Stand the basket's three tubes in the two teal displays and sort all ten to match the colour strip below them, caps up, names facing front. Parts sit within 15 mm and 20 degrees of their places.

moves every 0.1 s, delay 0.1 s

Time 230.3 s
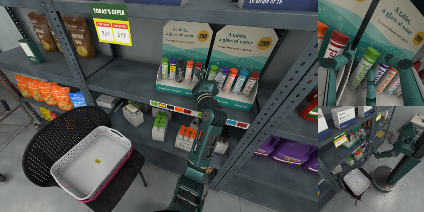C543 R562581388553487584585501447049t500451656i522513652m480512652e525636289 E509543

hold
Rt500502500
hold
R499500499
R495501492
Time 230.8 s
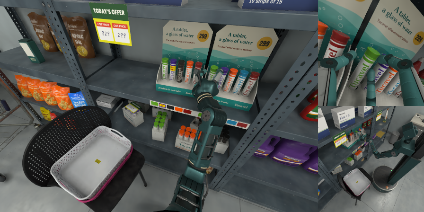C543 R562581388553487584585501447046t500454656i521512652m480512652e525636288 E509543

R490502485t500504499
R487503480t500506498
R486504476t500506497
R485507469t500504498
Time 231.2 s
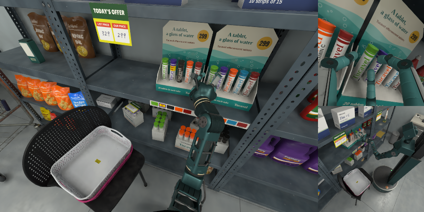C543 R558582381553487584585501447043t500459654i521512652m480512652e523639285 E509543

R484510464t500503499
R485512462
R487512464
R490509472
